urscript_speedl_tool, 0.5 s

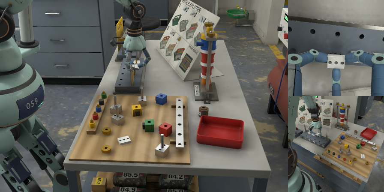R -56 573 1300, -3 100 0, 46 1 89, 34, tips 0 -27 133, 24 15 133, -16 10 130. Base. Camera 634, -1 48 88, 100 3 0

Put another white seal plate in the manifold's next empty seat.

speedl(in_tool([-0.002, -0.003, 0.021, -0.02, -0.03, 0.06]), a=5)
rq_move(221)
set_thumb([0.000, 0.000, 0.000])
set_index([0.000, 0.000, 0.000])
set_middle([0.000, 0.000, 0.000])
set_base([0.000, 0.000, 0.000])
